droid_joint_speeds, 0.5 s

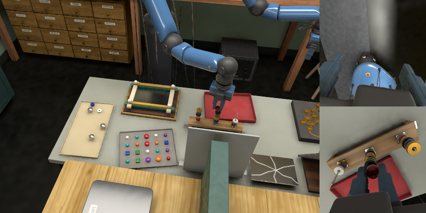R joints -8 30 79 -1 -109 64, 607 -152 175, -1 0 -100, -82 -57 1, 20. L joints 35 36 66 1 -102 0, 547 528 170, 0 0 -100, 57 -82 0, 94. Torso joints 826. Base. Camera 1187 -816 1078, -58 36 -73, 53 85 0

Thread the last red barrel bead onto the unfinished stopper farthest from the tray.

[-0.18, 0.41, -0.76, 0.01, 0.35, 0.24, 0.89, 0.00, -0.01, 0.01, 0.00, -0.01, 0.00, 0.00, 0.000, 0.000, 0.000, 0.000]
